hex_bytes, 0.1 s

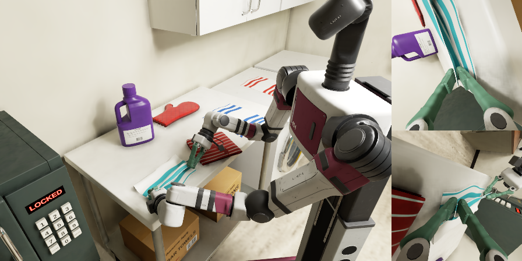R -35 695 833, -46 67 -58, -41 -74 -53, 1. L -170 693 674, -42 43 80, 21 90 -38, 2. Camera 727, -1 54 84, 100 2 0

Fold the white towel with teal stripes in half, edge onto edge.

804800800800800800D67800800800800800800D78
